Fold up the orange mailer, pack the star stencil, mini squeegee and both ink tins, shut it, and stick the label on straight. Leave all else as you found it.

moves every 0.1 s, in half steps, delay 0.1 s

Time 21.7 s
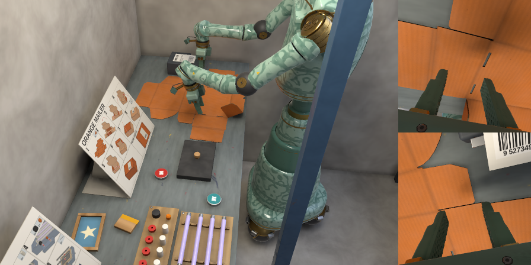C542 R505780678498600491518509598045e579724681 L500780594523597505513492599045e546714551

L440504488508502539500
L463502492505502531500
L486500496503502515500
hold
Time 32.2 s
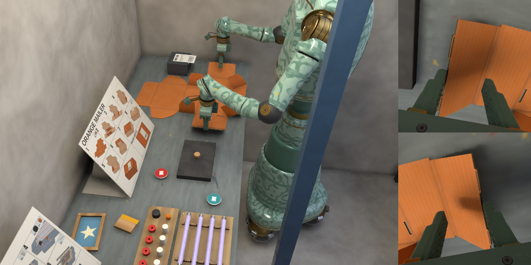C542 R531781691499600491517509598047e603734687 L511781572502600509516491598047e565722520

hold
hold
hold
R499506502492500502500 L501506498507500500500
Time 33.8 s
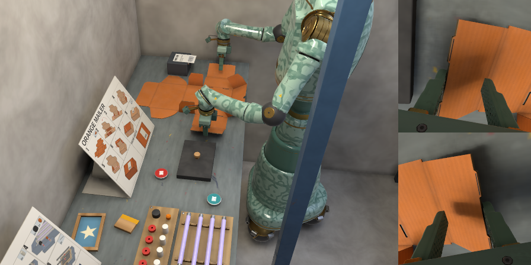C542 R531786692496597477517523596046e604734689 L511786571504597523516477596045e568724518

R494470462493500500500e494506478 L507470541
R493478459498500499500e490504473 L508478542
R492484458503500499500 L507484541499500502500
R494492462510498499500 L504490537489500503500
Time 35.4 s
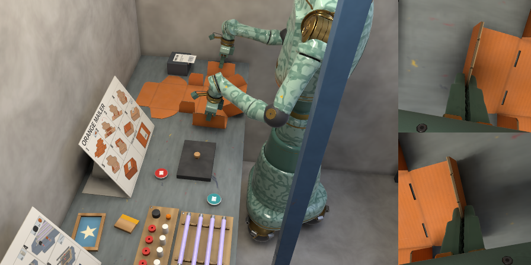C542 R530780684481598490517513598002e612737685 L512781578485598515516487598002e571725519

R500464493510500499500 L500464507489500503500
R497452485513500498500 L503452515487500502500
R496448475513500498500 L504446525487500502500
R493446464513498498500 L504446537487500502500
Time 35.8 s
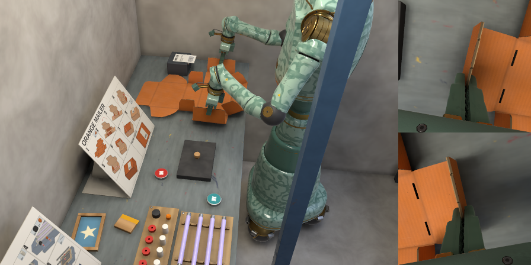C542 R529771681482598500517504598002e609737681 L513771581483598506517497599002e567724522

R492450454511498497500 L507450548490500501500
R492456447511500497500 L510456554490500501500
R490464441511500497500 L510462559487500502500
R489472438510498499500 L511470562490500501500
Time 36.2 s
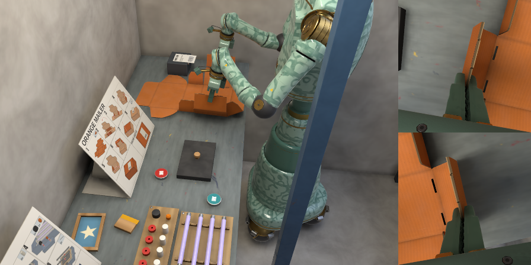C542 R528762672484598508517495598002e604737672 L514762590482598498517505598002e562724530

R492480438508498498500 L510480563493500500500
R492490442508498498500e483494469 L510488559493500500500
R492496449507498500500e483494493 L508494551492500502500
R494500462504498500500e490496497 L506500538
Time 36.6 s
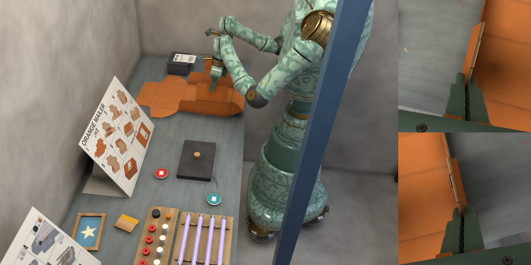C542 R525758658486597517517485597002e598735661 L516759604481597489517515598002e557724547

R497502473e494498494 L504502525500500500500
R498502483e499500497 L504502514
R502500497e502500504 L502500501
R506498526492498502500e508504518 L496496475507500500500
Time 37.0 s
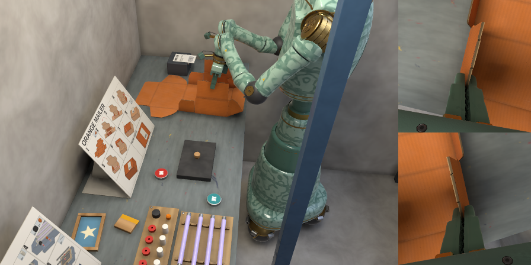C542 R525759655486597518517484597002e597735660 L517759608481597488517515597002e556723550

R508498553485498503500e517510535 L492498447515500497500
R513506570477500503500e523510552 L491508428524498495500
R513516577472500505500 L490518421528498495500
R512524571472500505500 L490524430528500495500
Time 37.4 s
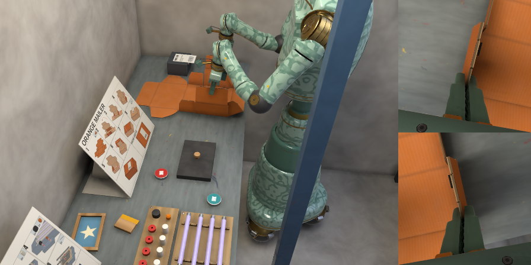C542 R527760667483599504517499599002e601736667 L515760595483599501517501599002e559724537

R508526558475500504540 L491526444525500496540
R504516533485500503540 L494518466515498497540
R503504511496502502533 L497506489504498500527
hold
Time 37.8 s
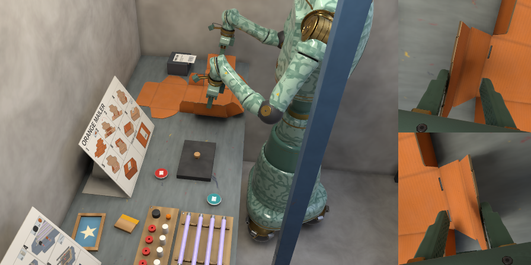C542 R529764677481597489516514598042e606737679 L513764585485598517516486598042e566724522

R500500500
hold
R500496500 L497500501
R500474500507500508500 L474504506e489502519
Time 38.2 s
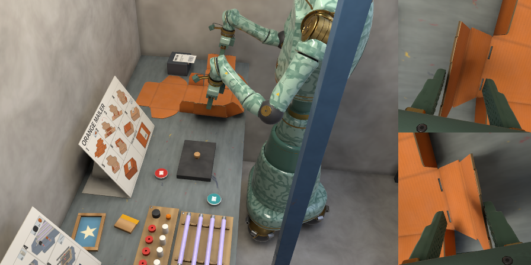C542 R529764677480597490517514598050e607737679 L513764585485598516516486598050e566724522

R499452497514500520500 L447508511
R496446479517502523500 L428508516
R492450461515502522500 L417510519498500499500
R488470456515502522500 L414512522496502495500
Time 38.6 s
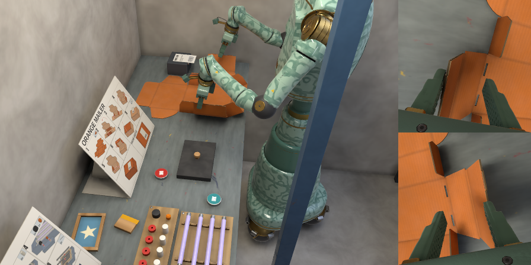C542 R528754674467594499516506598050e609738678 L501766589486598516516486598050e561723528

R487490462515502522500 L419514529494502490500
R493498480508500514500 L443518550493502489500
L470520568491502488500
R501500498 L489518563491500488500
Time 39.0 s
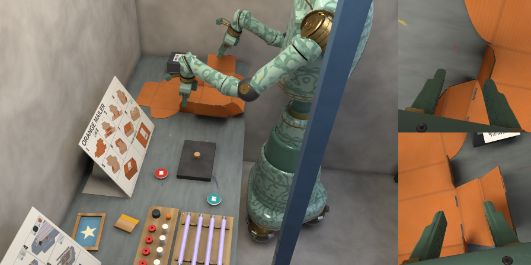C542 R526751668455589508517500599050e612738678 L486771600496599510517490598050e546714551

R501500498500500500500 L499512546493500489500
L502506524
L502500508498500499500
hold
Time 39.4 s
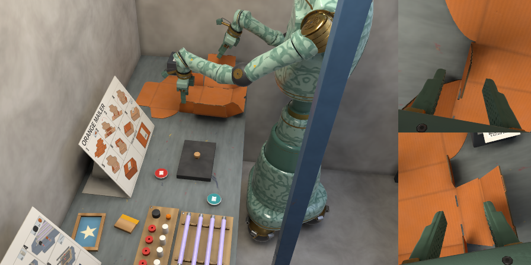C542 R526751668455589508517500599050e612738678 L486773606502600507516493598050e543710560

hold
hold
Le493492489
Le483482481
Le481478480
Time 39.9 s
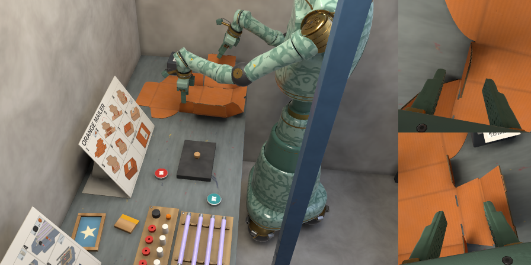C542 R526751668455589508517500599050e612738678 L486773606501600507516493598050e543709560

Le480476482
L500500500e481474485
Le481472485
L500504500e484474491
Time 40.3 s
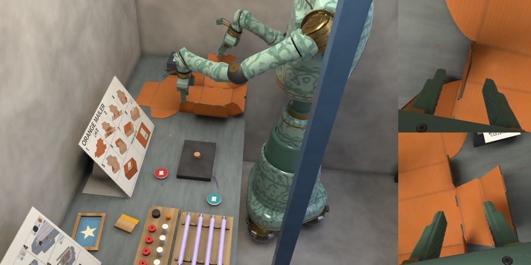C542 R526751668455589508517500599050e612738678 L486773606501600506516494598050e538704556

L502524501e494492510
L503544506498502499500
L503558511497502501500
L502564513497500501500
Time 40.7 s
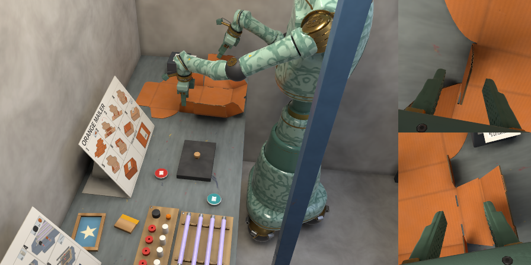C542 R526751667455589508517500599050e612738678 L486779607502600506517494598050e537701558

L502558508496500502500
L504542505496500502500e522486589
L503522502e516484565
Le507494525
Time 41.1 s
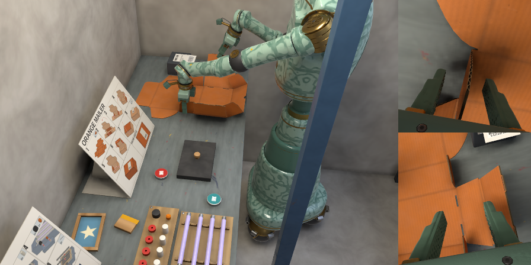C542 R526751668455589508517500599050e612738678 L487791608501600503517496599050e542701576

hold
L500500500500500500460
L500500500500500500460
L502500501500500500460
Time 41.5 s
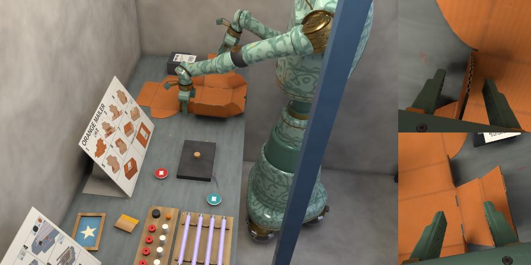C542 R526751667455589508517500599050e612738678 L487792608501600503517497599050e543700579

L500500500500500500480
hold
hold
hold
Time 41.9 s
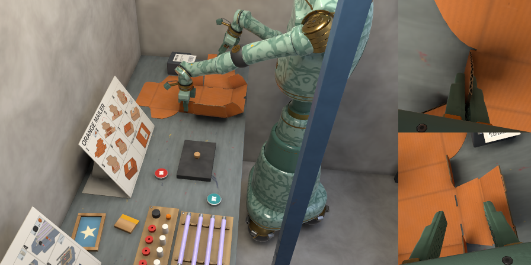C542 R526751668455589508517500599050e612738678 L487792608501600503517497599002e543700579

hold
L500498500497500501500e500502493
L499496502492500509500e491520456
L501496503487500518500
L503494502486498520500
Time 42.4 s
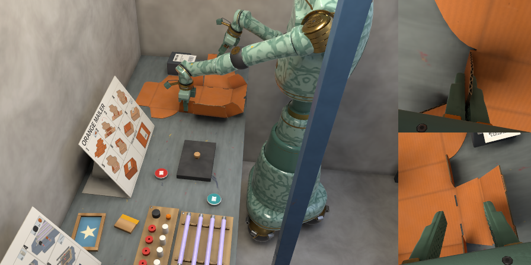C542 R526751668455589508517500599050e612738678 L487791609498600500517500599002e542702575

R500500500 L505494503485498522500
R494508499499500497500 L505492503491500527500
R486514496499498495500 L507490500502500533500
R477522491499498495500 L509490496507500536500
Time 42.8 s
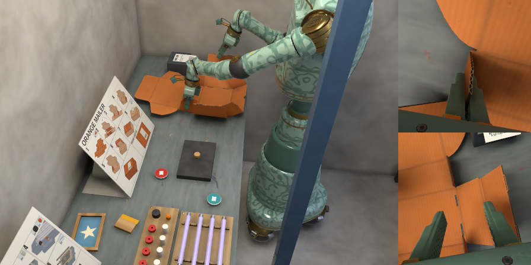C542 R525753667457590507517500599050e610738678 L488789609477597491514513598002e541706560

R470528492499498495500 L509490496506502538500e502510441
R469530494499498495500 L510490499506502538500
R469532494499498495500 L512492500506500538500
R468532491497500494500 L512492500506500538500
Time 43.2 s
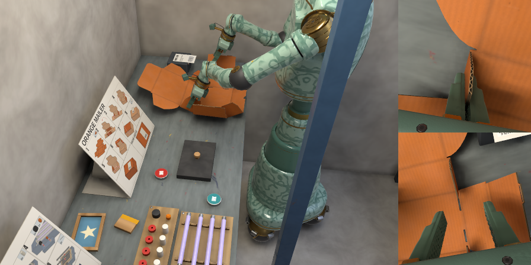C542 R519759666461592505515500599050e604736678 L490787609452587496511511599002e542709549

R468528491497500494500 L513492498506502538500
R475522495499498495500 L513494498506502538500
R484518495498498496500 L511494497506500538500
R490510497 L513496498506500538500e522524494
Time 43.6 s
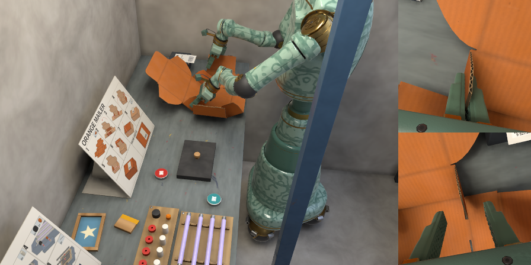C542 R513765664465594504514501599050e599735678 L493785608432573499509509599002e546713545

L513496498507500536500
R500498500 L507498500503500523500
L503500499499500509500
hold
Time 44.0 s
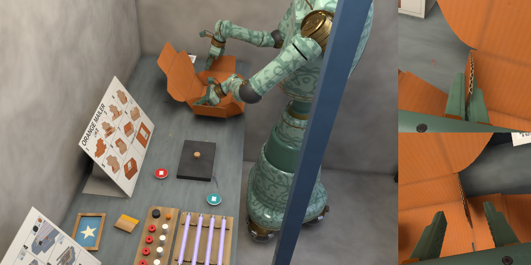C542 R512766664466594503514502599050e598735678 L495784608417555502507506600002e550718544

R500500500501500498500
hold
hold
R499516502
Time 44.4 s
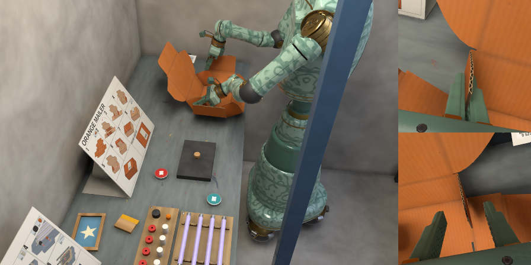C542 R512766664466594503514502599050e598735677 L496784608416555502507507600002e550718544

R496536502499500497500e500496516
R494554503
R491562504499500497500
R492552498499500497500
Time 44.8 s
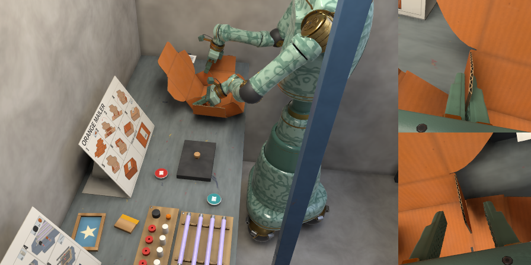C542 R511773664468595503514502599050e598734680 L496784608416555502507507600002e550718545

R492536493499500497500
R496518495
hold
hold
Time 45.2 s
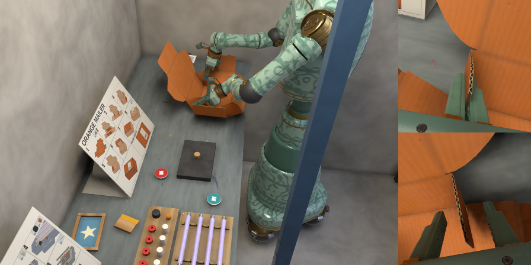C542 R509782664470595503514502599050e596733680 L496784608416555502507507600002e550718545

R500500500500500500460
R500500500500500500460
R500500500500500500462
hold
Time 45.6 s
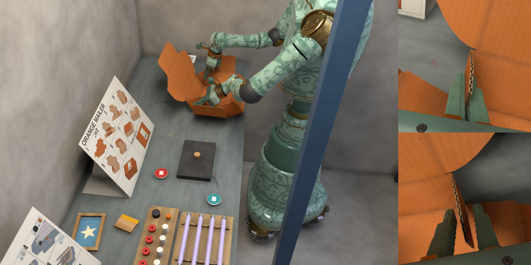C542 R509782664469595503514502599010e596733680 L496784608416555502507507600002e550718545

hold
R501500503500500500500
L498502496499500502533
hold
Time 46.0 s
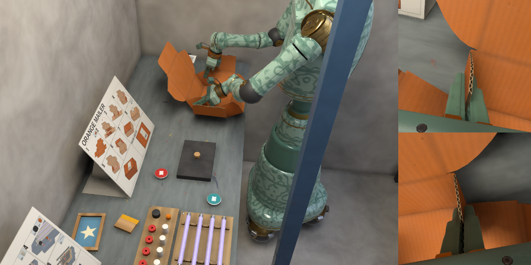C542 R509782664469595502513502599002e596733680 L496784608416555502507507600002e550718545

R500500500 L498500499
hold
L502494501501500498500
L509474501505502491500
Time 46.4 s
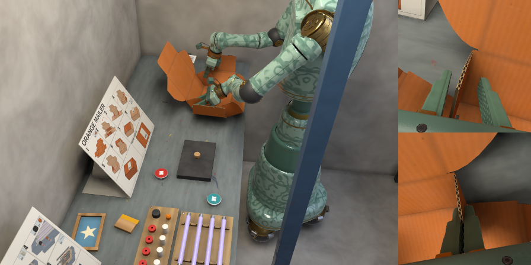C542 R509782664470595502514502599002e596733680 L496784608417555502507507600035e550718544

L519452499508502482506
L541448493509502477500e489478447
L563454488509504477507e498484443
L581476480510504475500e511496444
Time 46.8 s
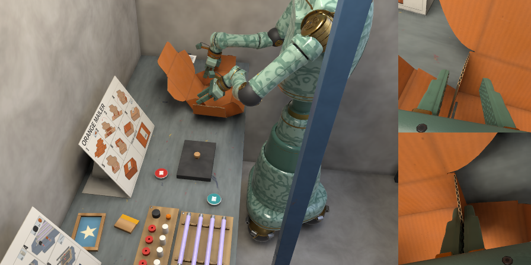C542 R509782664470595502514502599002e596733680 L502774607425565507510500600048e548715537

L590498476510504475500e523504448
L593508475507502481500e529508454
L593514475505502484500e533512463
L587530481e536522477
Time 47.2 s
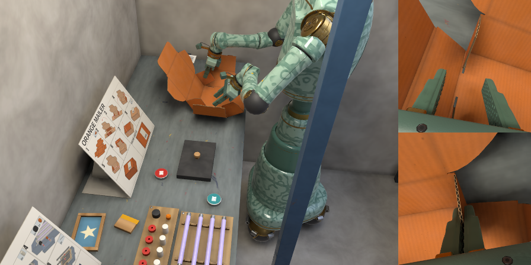C542 R509782664470595502514502599002e596733680 L525774601438577514512491599048e554716523

L576546488e538528494
L554546494e530524504
L535536499e520516505
L518520501e510510503
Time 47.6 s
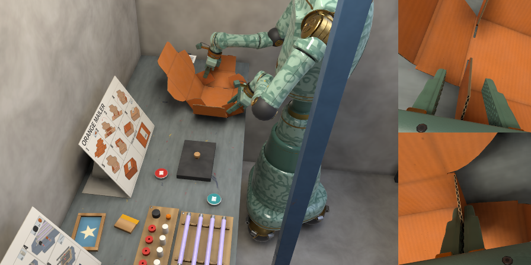C542 R509782664470595502514502599002e596733680 L537783599438577514512491599048e561721523

hold
L501500498
hold
L500500500501500498460
L500500500501500498460
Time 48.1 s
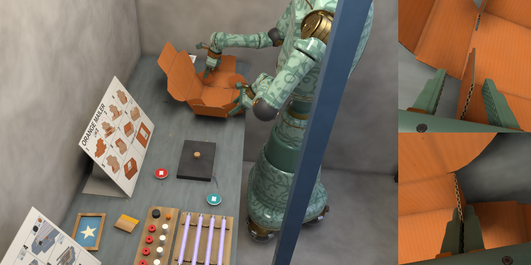C542 R509782664470595502514502599002e596734680 L538784599438577514512491599048e561721523

L500498500500500500463
hold
hold
hold
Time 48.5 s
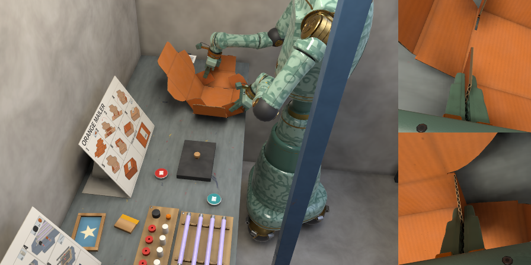C542 R509782664470595502514502599002e596734680 L538784599439578515512491599002e561721522

L497500501499498497500
L491500499497498485500
L486500501493500473500
L485502503489502466500
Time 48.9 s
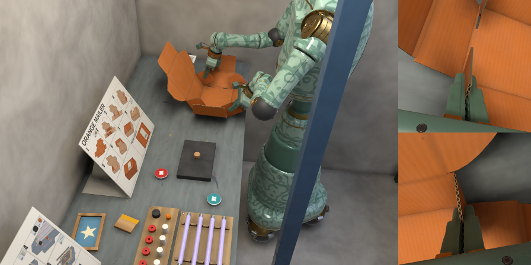C542 R509782663469595502514502599002e596734680 L537784599446583514511491599002e560720522

L484502504488502465500e461476519
L484504504488504465500e459474523
R502500501501498503500 L485504503488506465500
R505502499503500511500 L485506503487506467500
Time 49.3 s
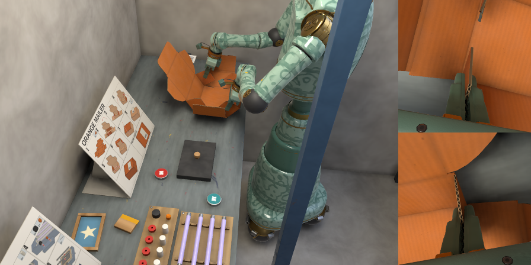C542 R509782664469595502514502599002e597734680 L533784601474596507514497599002e550713527

R510504499506502522500 L486506504487506467500
R513506498507504527500 L486508504489506466500
R514508499507504525500 L486508504489506466500
R514510499507504525500 L485510503489504466500
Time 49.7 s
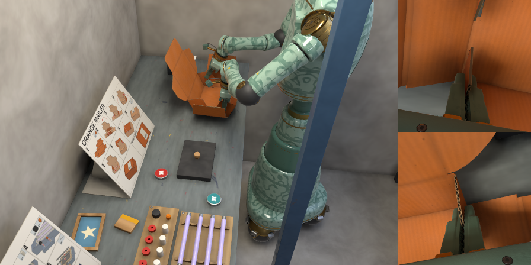C542 R511782663453588507516501599002e604736682 L531785602498600500519500598002e546711532

R514512499507504525500 L486510501492500465500
R514512499505504524500 L486512501492498465500
R514514499506504522500 L488512500493500468500
R514516499506504522500 L493508500496500484500
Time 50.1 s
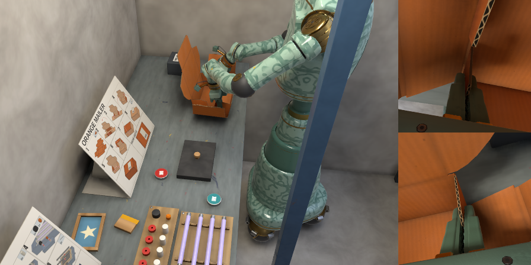C542 R514783662433573514520500598002e617738684 L528787602529596495520499598002e542709545

R512518500504504521500e529502503 L496504500498500496500
R510516499502504513500
R507514500501502505500
R504512500500500500500
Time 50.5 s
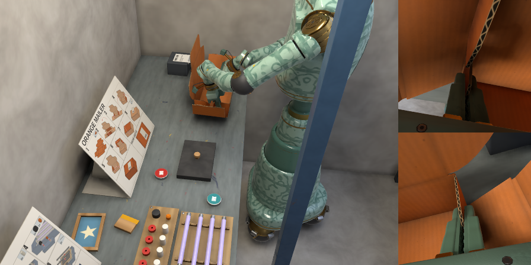C542 R515784662424563517522500598002e621738684 L527787602531595494520500598002e542709546

hold
hold
L498502499499500502521
hold
hold
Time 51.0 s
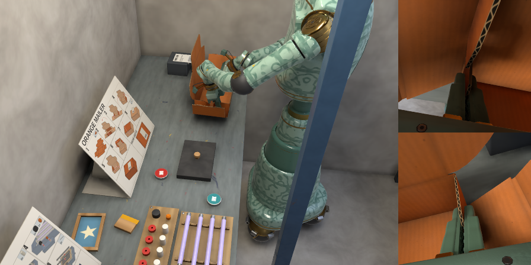C542 R515784662423562517521500598002e622738684 L527787602531595494520500598007e542709546

hold
hold
L502482501500500504500
L504454500502500508500
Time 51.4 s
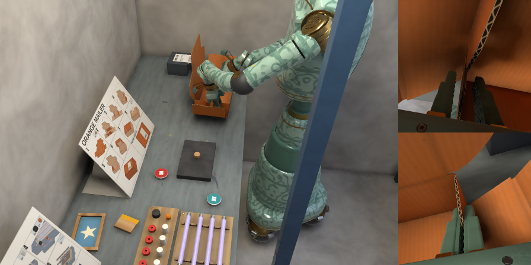C542 R515784662423562517521500598002e622738684 L527787602530595494520500598023e542709546

L500426496504498521500
L493404489506498534497
L480400470507498541500
L463410448506498542500
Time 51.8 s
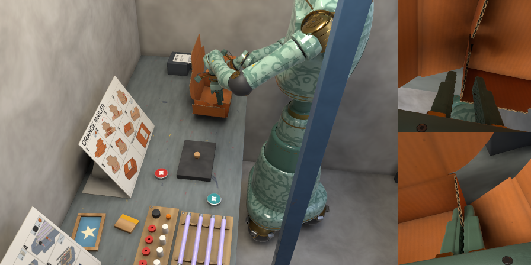C542 R515784662423562517521500598002e622738684 L526769600510599498519500598020e538699530

L450434427508498542500
L443458411508498542500
L441478402507498543500
L444492396507498543500
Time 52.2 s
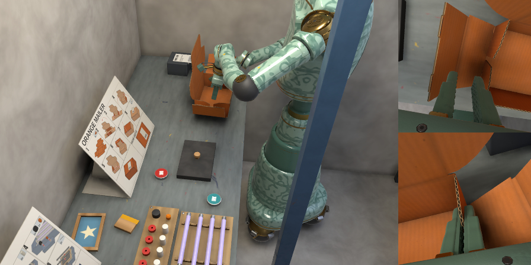C542 R515784662423562517521500598002e622738684 L515756583477597504518500598020e545693508

L457506411503498527500
L474522432498500503500
L486540457499500490500
L492554477498500487500
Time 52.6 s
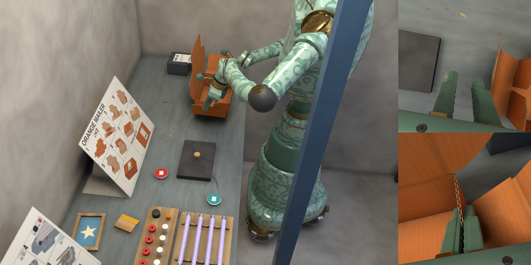C542 R515784662423562517521500598002e622738684 L507758567463593506517500599020e553691498

L497552489496500486500
L499542497496500486500
L500526500499500490500
hold
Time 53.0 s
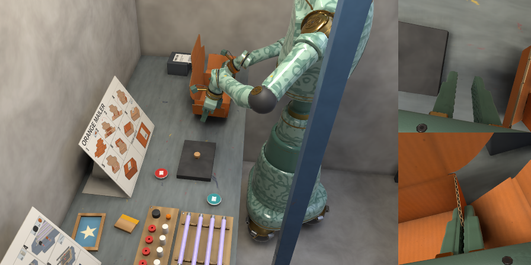C542 R515784662423562517521500598002e622738684 L506769564474596504517500599020e552694500

hold
L502514520
L502530540500502500500
L503534548
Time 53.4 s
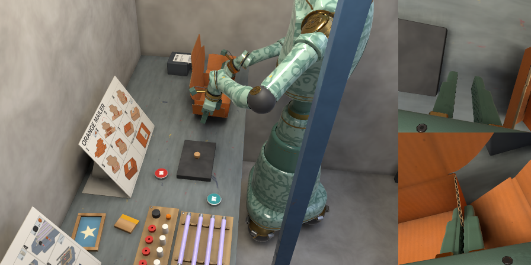C542 R515784662423562517521500598002e622738684 L507771565475597504517500599020e552695502

L503530548500502500500
L506516550
L508500553
L510494554
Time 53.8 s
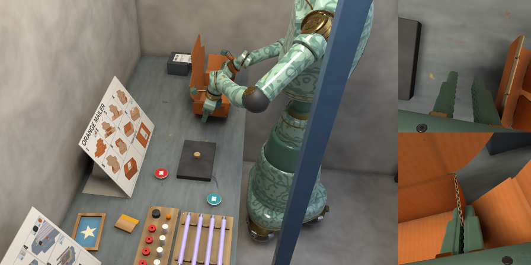C542 R515784662423562517521500598002e622738684 L508777576475597505519500598020e549701510

L510492554
L510482550e481500533
L508472546
L509476549
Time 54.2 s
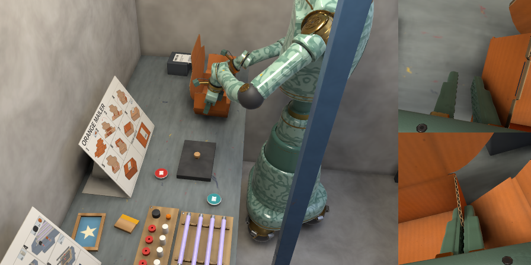C542 R515784662423562517521500598002e622738684 L510774587475597505518500598019e545703518

L506474545500502500540
L503464527500502496500
L501458510501500491540
L501484510511502488532
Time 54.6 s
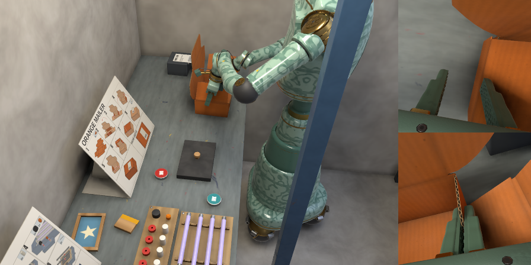C542 R515784662423562516521500598002e622738684 L512768596477597505519500598058e542702524

L500518521528506488532
L502546529537508489500
L504558537537508489472
L508544553526506492500
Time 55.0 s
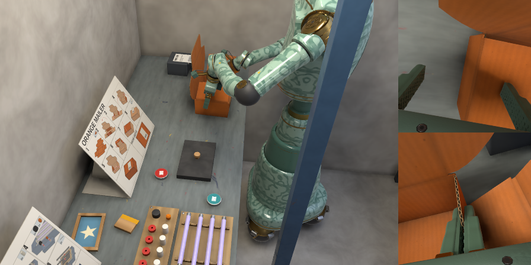C542 R515784662424562517521500598002e622738684 L512772601487596526522478595097e546706521

L511528564508502498490
L511538548476496505500
L506554517453492510500
L497558485458492513500
